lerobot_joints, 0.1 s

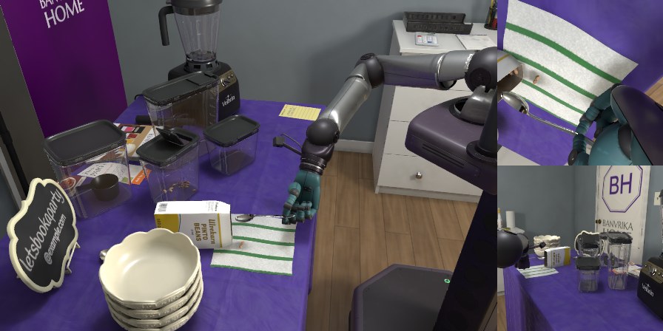R joints -4 106 77 108 75 -36 -11, 168 516 78, -52 85 -11, 10 -6 -99, 0, tips 18 37 106, 19 50 107, 7 45 62, -10 43 55, -22 42 50. Torso joints 700. Camera -419 990 745, 70 -45 -56, -55 -83 -2
{"j1.pos": -3.8, "j2.pos": 106.4, "j3.pos": 76.8, "j4.pos": 107.8, "j5.pos": 75.0, "j6.pos": -36.1, "j7.pos": -10.8, "grip.pos": 0, "thumb_x.pos": 17.8, "thumb_y.pos": 37.5, "thumb_z.pos": 106.0, "index_x.pos": 19.4, "index_y.pos": 49.8, "index_z.pos": 107.1, "middle_x.pos": 6.7, "middle_y.pos": 45.3, "middle_z.pos": 61.9, "ring_x.pos": -10.2, "ring_y.pos": 43.3, "ring_z.pos": 55.3, "little_x.pos": -22.0, "little_y.pos": 41.8, "little_z.pos": 50.5, "t1.pos": 699.6}

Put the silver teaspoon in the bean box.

{"j1.pos": -5.5, "j2.pos": 105.9, "j3.pos": 78.0, "j4.pos": 103.4, "j5.pos": 83.5, "j6.pos": -37.0, "j7.pos": -20.5, "grip.pos": 0, "thumb_x.pos": 18.8, "thumb_y.pos": 45.9, "thumb_z.pos": 101.3, "index_x.pos": 21.5, "index_y.pos": 41.9, "index_z.pos": 101.4, "middle_x.pos": 6.6, "middle_y.pos": 45.3, "middle_z.pos": 61.8, "ring_x.pos": -10.7, "ring_y.pos": 42.7, "ring_z.pos": 54.7, "little_x.pos": -21.8, "little_y.pos": 42.1, "little_z.pos": 50.8, "t1.pos": 699.5}
